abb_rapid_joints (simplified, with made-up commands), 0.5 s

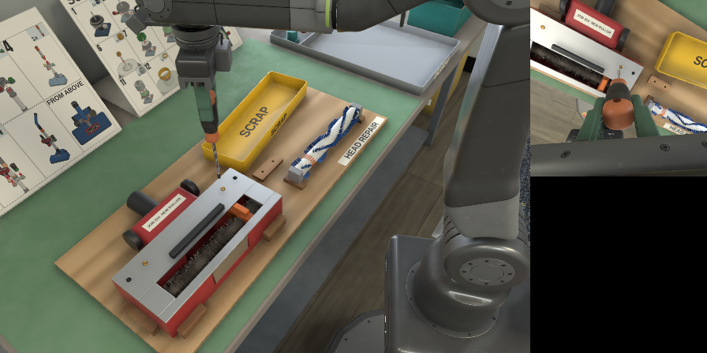R joints 5 21 72 0 87 169, 518 -101 1156, 0 1 -100, 11 -99 0, 31. Torso joints 444. Base. Camera 306 434 1600, 15 -66 -74, -98 -19 -3
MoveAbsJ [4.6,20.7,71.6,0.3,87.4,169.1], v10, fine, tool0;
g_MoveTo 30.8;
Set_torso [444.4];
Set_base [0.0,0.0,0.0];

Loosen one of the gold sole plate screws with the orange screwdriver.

MoveAbsJ [5.3,21.4,75.2,0.3,83.1,168.3], v60, fine, tool0;
g_MoveTo 21.6;
Set_base [0.0,0.2,0.0];
